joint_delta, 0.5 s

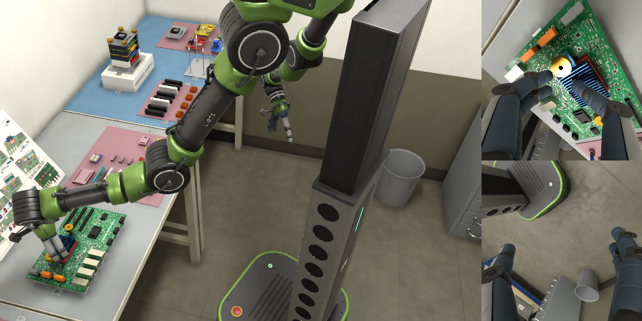R joints 35 19 32 -4 -109 -6, 292 -379 799, -26 18 -95, 83 -46 -31, 126, tips 0 -75 146, 12 74 147, -12 74 147. L joints 45 25 57 31 -76 108, 474 562 939, -19 -1 -98, 90 -39 -17, 25, tips 0 22 145, 12 -20 147, -12 -20 146. Torso joints 835. Base. Camera -332 883 2000, 39 -60 -70, -83 -56 2

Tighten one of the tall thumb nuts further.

R500497506500498499500i500500500m500500500 L499483553493471517513t500512503i500501500m500500500
